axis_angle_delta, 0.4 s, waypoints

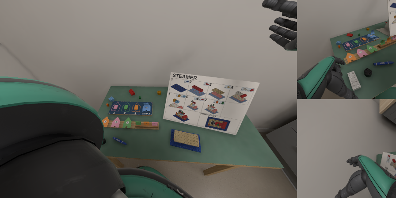R 553 -37 534, 58 80 15, 80 -53 -28, 96, tips 15 -12 123, 21 106 124, 4 106 125, -13 107 122, -28 104 102. L 66 474 68, 19 -39 -90, -89 -45 0, 72, tips 15 12 123, 15 -105 124, 6 -44 74, -10 -40 66, -21 -39 60. Base. Head 34 44. Camera 97 46 578, 55 40 -73, 56 -83 -4

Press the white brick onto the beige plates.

right position: 0.0 0.0 0.0
left position: 0.8 -1.4 -4.5; rotation: -0.91 0.37 -0.21 0.1; gripper: 5.8; thumb: 0.0 -0.9 0.1; index: 0.0 1.1 0.2; middle: 0.0 0.0 0.0; ring: -0.1 0.0 0.0; little: 0.0 0.0 -0.1
base: 0.0 0.0 0.0
